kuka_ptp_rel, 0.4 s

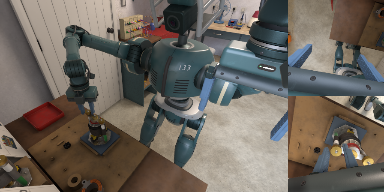R joints 122 60 -117 122 -76 83 22, 377 -248 176, 0 0 -100, -58 81 0, 32. L joints 156 43 -123 89 -45 109 -140, 380 258 448, 0 0 -100, 0 -100 0, 110. Torso joints 376. Base. Camera 635 229 640, -65 -45 -61, -58 82 1

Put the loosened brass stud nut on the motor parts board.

R: PTP_REL {A1 1.97, A2 -0.85, A3 -2.53, A4 -0.23, A5 0.93, A6 -0.98, A7 50.79}
